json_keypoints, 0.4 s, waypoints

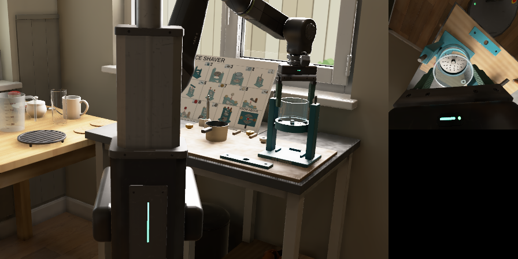R 286 -454 196, 0 0 -100, -2 100 0, 91. Base. Camera -1136 -4 505, 96 -9 -27, -9 -100 3
{"arm": {"points": [285.9, -454.5, 316.5, 287.1, -509.5, 196.3, 284.6, -399.0, 196.6]}, "base": [0.0, 0.0, 0.000]}

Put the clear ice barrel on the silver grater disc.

{"arm": {"points": [286.2, -455.6, 306.5, 286.6, -504.7, 185.9, 285.1, -403.9, 187.0]}, "base": [0.6, -0.5, 0.000]}
